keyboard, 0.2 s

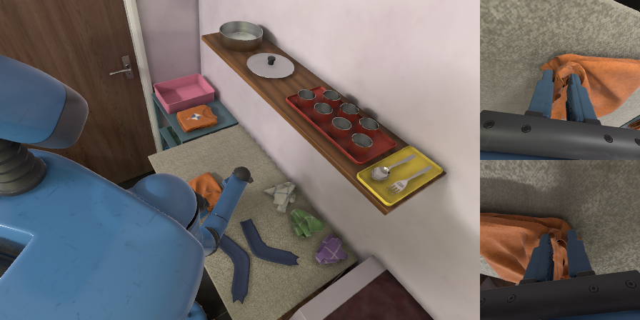R 10 1103 738, -28 95 14, 62 29 -73, 22. L -96 1103 660, 5 92 40, -62 -29 73, 22. Base. Camera 1147, 5 75 66, 100 -7 0

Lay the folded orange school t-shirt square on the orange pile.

R> d7 r1 s7 k1 l1 z3 L> d5 s8 z3
